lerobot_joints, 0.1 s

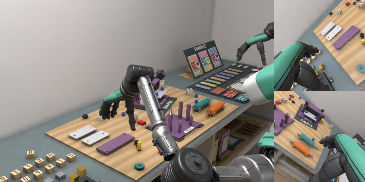R joints 35 88 41 103 94 -112 13, 381 -460 1129, 0 0 -100, 100 0 0, 96, tips 15 -12 123, 21 106 124, 4 106 125, -13 107 122, -28 104 102. L joints 132 62 -85 97 92 -82 22, 578 261 1050, -1 0 -100, -97 26 1, 96, tips 15 12 123, 21 -106 124, 4 -106 125, -13 -107 122, -28 -104 102. Torso joints 124. Base. Camera -39 1097 1566, 52 -77 -37, -83 -56 2
{"right_j1.pos": 35.1, "right_j2.pos": 88.3, "right_j3.pos": 41.3, "right_j4.pos": 102.9, "right_j5.pos": 93.6, "right_j6.pos": -112.3, "right_j7.pos": 12.8, "right_grip.pos": 100, "right_thumb_x.pos": 14.9, "right_thumb_y.pos": -12.0, "right_thumb_z.pos": 123.1, "right_index_x.pos": 21.1, "right_index_y.pos": 105.6, "right_index_z.pos": 124.2, "right_middle_x.pos": 3.9, "right_middle_y.pos": 106.3, "right_middle_z.pos": 125.3, "right_ring_x.pos": -12.6, "right_ring_y.pos": 106.7, "right_ring_z.pos": 121.6, "right_little_x.pos": -28.2, "right_little_y.pos": 104.3, "right_little_z.pos": 102.2, "left_j1.pos": 132.4, "left_j2.pos": 62.2, "left_j3.pos": -84.6, "left_j4.pos": 97.4, "left_j5.pos": 92.1, "left_j6.pos": -81.8, "left_j7.pos": 22.1, "left_grip.pos": 100, "left_thumb_x.pos": 15.1, "left_thumb_y.pos": 12.0, "left_thumb_z.pos": 123.1, "left_index_x.pos": 21.1, "left_index_y.pos": -105.7, "left_index_z.pos": 124.2, "left_middle_x.pos": 4.0, "left_middle_y.pos": -106.2, "left_middle_z.pos": 125.3, "left_ring_x.pos": -12.5, "left_ring_y.pos": -106.9, "left_ring_z.pos": 121.5, "left_little_x.pos": -28.1, "left_little_y.pos": -104.4, "left_little_z.pos": 102.2, "t1.pos": 123.7, "forward.pos": 0.0, "left.pos": 0.0, "turn_left.pos": 0.0}

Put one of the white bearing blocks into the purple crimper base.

{"right_j1.pos": 35.1, "right_j2.pos": 88.2, "right_j3.pos": 41.2, "right_j4.pos": 102.8, "right_j5.pos": 93.5, "right_j6.pos": -112.2, "right_j7.pos": 12.6, "right_grip.pos": 100, "right_thumb_x.pos": 14.9, "right_thumb_y.pos": -12.0, "right_thumb_z.pos": 123.1, "right_index_x.pos": 21.1, "right_index_y.pos": 105.6, "right_index_z.pos": 124.3, "right_middle_x.pos": 3.9, "right_middle_y.pos": 106.3, "right_middle_z.pos": 125.3, "right_ring_x.pos": -12.6, "right_ring_y.pos": 106.7, "right_ring_z.pos": 121.6, "right_little_x.pos": -28.2, "right_little_y.pos": 104.3, "right_little_z.pos": 102.2, "left_j1.pos": 132.4, "left_j2.pos": 62.0, "left_j3.pos": -84.6, "left_j4.pos": 97.3, "left_j5.pos": 92.0, "left_j6.pos": -81.9, "left_j7.pos": 22.2, "left_grip.pos": 100, "left_thumb_x.pos": 15.1, "left_thumb_y.pos": 12.0, "left_thumb_z.pos": 123.1, "left_index_x.pos": 21.1, "left_index_y.pos": -105.7, "left_index_z.pos": 124.2, "left_middle_x.pos": 4.0, "left_middle_y.pos": -106.2, "left_middle_z.pos": 125.3, "left_ring_x.pos": -12.5, "left_ring_y.pos": -106.9, "left_ring_z.pos": 121.5, "left_little_x.pos": -28.1, "left_little_y.pos": -104.4, "left_little_z.pos": 102.2, "t1.pos": 123.7, "forward.pos": 1.3, "left.pos": -36.3, "turn_left.pos": 1.7}
